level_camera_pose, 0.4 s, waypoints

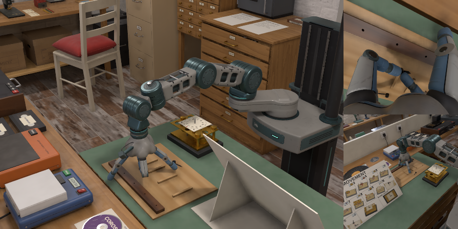R -110 884 1220, 3 100 0, -21 0 98, 4, tips 0 -11 127, 113 0 147, 0 12 127, -114 0 146. Base. Camera 1725, 0 47 88, 100 1 0
R472721555503600500479500598004t500500500i500500500m500500500r500500500 B500500500

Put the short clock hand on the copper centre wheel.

R472714555503600500479500598000t500501499i494500504m500497497r505500503
